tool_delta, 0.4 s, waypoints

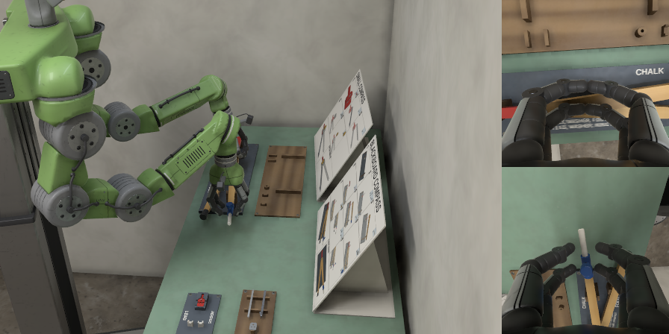R -98 972 1433, 0 100 1, -99 0 13, 28, tips 18 -22 147, 18 22 146, -18 22 147, -18 -23 146. L -71 991 1752, 30 95 -7, -21 0 -98, 0, tips 18 8 130, 18 -5 130, -18 -6 129, -18 7 129. Base. Camera 1035, -2 51 86, 100 4 0

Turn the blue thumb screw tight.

R492486500500500393501t500499500i500500500m500500500r500500500 L500500501500500500500t500499499i500502498m500501500r500499500 B500500500
